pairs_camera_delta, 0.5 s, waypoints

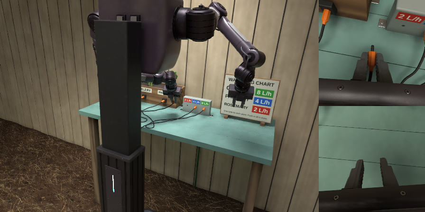R 396 -7 1133, 13 63 77, 95 13 -27, 28. L 96 -32 1467, 17 62 76, 93 16 -33, 14. Base. Camera 1394, 3 -94 -35

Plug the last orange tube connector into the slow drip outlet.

R: position x=+1 y=+0 z=+0 | L: position x=+75 y=+34 z=+26 rotation rx=+0.1 ry=+4.9 rz=+1.6 grip=-13 | base forward=+0 left=+0 turn_left=+0.0
